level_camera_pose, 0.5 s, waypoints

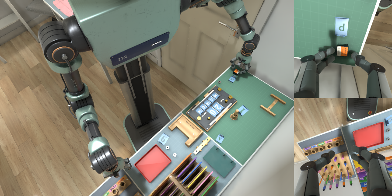R -207 866 132, 0 100 0, 89 0 45, 41, tips 0 -30 145, 12 28 147, -12 28 147. L 496 1028 771, 0 100 0, -76 0 65, 41, tips 0 30 146, 12 -28 146, -12 -29 147. Base. Camera 1069, -8 87 49, 100 10 0
R448717283500600500589500545041t500500500i500500500m500500500 L624757443500600500424500565041t500500500i500500500m500500500 B500500500

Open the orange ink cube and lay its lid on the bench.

L624761442500600500423500564041
